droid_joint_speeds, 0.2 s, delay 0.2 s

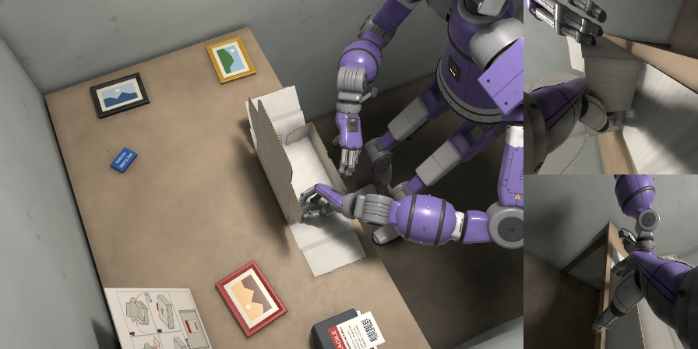R joints 24 19 -35 124 32 -67 -38, 357 29 850, 30 9 -95, 21 96 16, 96, tips 15 -13 123, 21 105 125, 4 107 125, -12 107 122. L joints 47 48 -52 100 69 -23 -86, 522 129 832, 76 -6 -65, 9 100 1, 0, tips 15 -38 124, 21 -50 125, 4 -50 125, -12 -49 122. Torso joints 465. Base. Camera 835 549 2092, -18 -41 -90, -91 41 0

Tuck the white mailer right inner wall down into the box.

[0.00, 0.00, 0.00, 0.00, 0.00, 0.00, 0.00, 0.00, 0.000, 0.000, 0.000, 0.000, 0.000, 0.000, 0.000, 0.000, 0.000, 0.000, 0.000, 0.000, -0.05, 0.00, -0.01, -0.01, -0.01, 0.14, -0.09, 1.00, -0.002, 0.001, 0.005, 0.000, 0.007, -0.006, 0.000, 0.000, 0.000, 0.000, 0.000, 0.000, 0.000, 0.000, 0.000, 0.00]
